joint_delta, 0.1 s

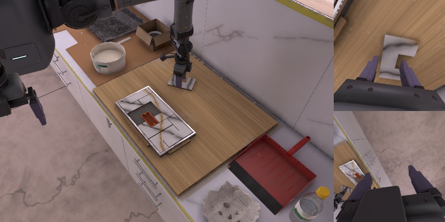R joints 153 3 -117 118 -38 45 -148, 318 34 485, 0 0 -100, 0 -100 0, 94. L joints -7 95 -107 90 25 5 137, -84 649 50, 0 0 -100, -73 69 0, 54. Torso joints 599. Base. Camera 805 187 975, -60 26 -76, 40 92 0

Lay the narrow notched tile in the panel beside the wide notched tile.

L501482502482497498505500 B500500500
